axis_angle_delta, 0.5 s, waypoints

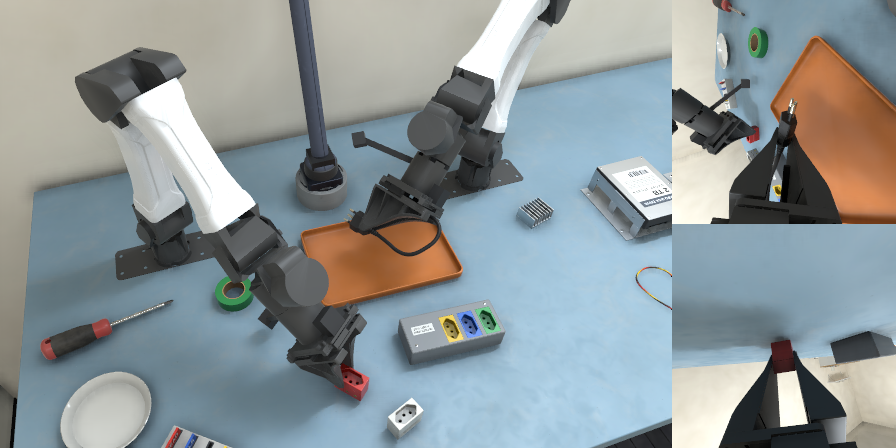R 395 -89 827, 57 49 -66, -66 75 -1, 24. L 185 25 892, 36 -64 -68, -27 62 -74, 15. Camera 744 -199 1554, -64 20 -74, 31 95 -1

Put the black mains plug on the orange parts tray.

right position: 0.0 0.0 -0.2; gripper: 1.4
left position: -0.2 0.4 -3.5; rotation: 0.08 0.35 0.93 9.6; gripper: 0.5
